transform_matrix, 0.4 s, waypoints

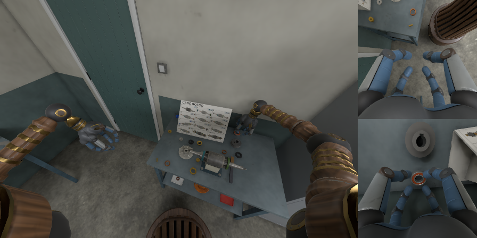R 755 -538 81, 1 9 -100, 93 36 4, 48, tips 0 -34 179, 34 0 179, 0 33 179, -33 0 179. L 496 399 284, 0 -43 -90, -81 -53 25, 48, tips 0 33 179, 33 0 179, 0 -34 179, -33 0 179. Base. Head 0 46. Camera 117 1 894, 69 0 -72, 0 -100 0
right matrix: -0.367 0.930 0.011 0.755 0.927 0.365 0.088 -0.538 0.078 0.043 -0.996 0.081; gripper: 0.048; thumb: 0.000 -0.034 0.179; index: 0.034 0.000 0.179; middle: 0.000 0.033 0.179; ring: -0.033 0.000 0.179
left matrix: 0.588 -0.809 -0.001 0.496 -0.732 -0.532 -0.426 0.399 0.344 0.251 -0.905 0.284; gripper: 0.048; thumb: 0.000 0.033 0.179; index: 0.033 0.000 0.179; middle: 0.000 -0.034 0.179; ring: -0.033 0.000 0.179
base: 0.000 0.000 0.000
head: -0.002 0.804

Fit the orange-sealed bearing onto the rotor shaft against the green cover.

right matrix: -0.367 0.930 0.013 0.748 0.927 0.365 0.087 -0.556 0.076 0.044 -0.996 0.046; gripper: 0.050; thumb: 0.000 -0.035 0.179; index: 0.035 0.000 0.179; middle: 0.000 0.034 0.179; ring: -0.034 0.000 0.179
left matrix: 0.588 -0.809 -0.001 0.495 -0.732 -0.532 -0.425 0.398 0.344 0.251 -0.905 0.284; gripper: 0.047
head: -0.004 0.807
